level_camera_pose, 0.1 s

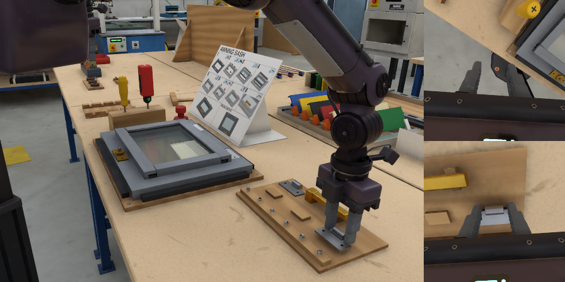R 245 419 583, 0 100 0, 43 0 -90, 41. L -402 184 1188, -1 100 0, 81 1 -58, 40. Base. Camera 452, 0 37 93, 100 0 0
R561605396500600500543500410041 L400546547499600500581501442040 B500500500

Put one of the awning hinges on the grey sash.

R561605396500600501543501410015 L400546547500600500581500442040
